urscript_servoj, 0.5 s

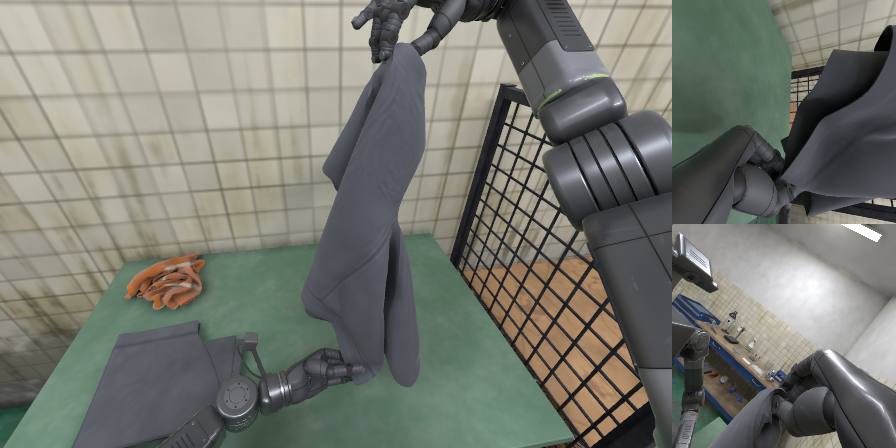R joints 107 21 -48 31 144 -112 -55, 464 -141 1469, -24 60 -77, -29 71 64, 0, tips 23 47 121, 20 62 125, 6 43 123, -12 49 122, -27 88 110. L joints 22 23 -53 92 112 -27 41, 378 -102 970, -28 -93 25, -78 37 51, 0, tips 14 -36 124, 22 -49 125, 4 -47 126, -12 -47 122, -28 -88 110. Torso joints 393. Base. Head -9 34. Camera 80 -14 1503, 81 -12 -57, -15 -99 0
servoj([1.8703, 0.3636, -0.8385, 0.5425, 2.5089, -1.9583, -0.9583]) # right
rq_move(255) # right
set_thumb([0.023, 0.047, 0.121]) # right
set_index([0.020, 0.062, 0.125]) # right
set_middle([0.006, 0.043, 0.123]) # right
set_ring([-0.012, 0.049, 0.122]) # right
set_little([-0.027, 0.088, 0.110]) # right
servoj([0.3800, 0.4032, -0.9321, 1.6063, 1.9590, -0.4776, 0.7097]) # left
rq_move(255) # left
set_thumb([0.014, -0.036, 0.124]) # left
set_index([0.022, -0.049, 0.125]) # left
set_middle([0.004, -0.047, 0.126]) # left
set_ring([-0.012, -0.047, 0.122]) # left
set_little([-0.028, -0.088, 0.110]) # left
set_torso([0.393])
set_base([0.000, 0.000, 0.0000])
set_head([-0.1491, 0.6000])

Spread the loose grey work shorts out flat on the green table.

servoj([1.7995, 0.4861, -0.8223, 0.7345, 2.4973, -1.8444, -0.8976]) # right
set_thumb([0.020, 0.073, 0.105]) # right
set_index([0.020, 0.044, 0.118]) # right
set_middle([0.005, 0.036, 0.120]) # right
set_little([-0.028, 0.088, 0.110]) # right
servoj([0.5372, 0.5803, -1.1386, 1.8096, 1.4180, -0.2183, 1.2301]) # left
set_thumb([0.020, -0.075, 0.103]) # left
set_index([0.018, -0.026, 0.113]) # left
set_middle([0.006, -0.036, 0.119]) # left
set_little([-0.028, -0.089, 0.110]) # left
